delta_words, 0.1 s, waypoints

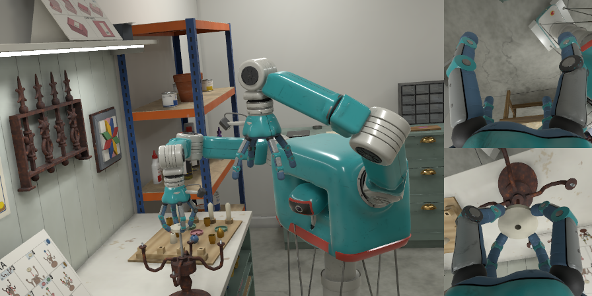R -177 521 1447, 0 100 0, -94 0 -34, 52, tips 0 -33 123, 33 0 123, 0 33 123, -33 0 123. L 71 284 1116, 0 100 0, -40 0 92, 126, tips 0 73 123, 73 0 123, 0 -73 123, -73 0 123. Base. Camera 774, -2 20 98, 100 9 0

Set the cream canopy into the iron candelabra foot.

R down 7 near 1 close 15t500513496i482499494m500481494r518499494 L right 0 tipaway 0 B500500499
